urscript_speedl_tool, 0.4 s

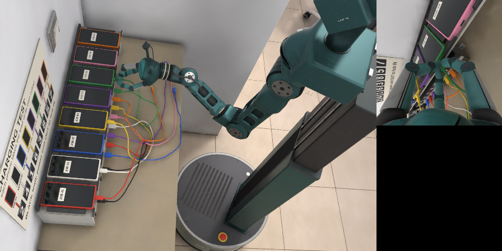R -66 1084 765, -87 50 1, 49 87 -5, 4, tips 0 -4 147, 12 7 151, -12 7 151. Base. Camera 1228, 15 87 47, 99 -17 0

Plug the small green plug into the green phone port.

speedl(in_tool([0.001, -0.004, 0.005, -0.02, 0.00, 0.00]), a=5)
rq_move(255)
set_thumb([0.000, 0.000, 0.000])
set_index([0.000, 0.000, 0.000])
set_middle([0.000, 0.000, 0.000])
set_base([0.000, 0.000, 0.000])
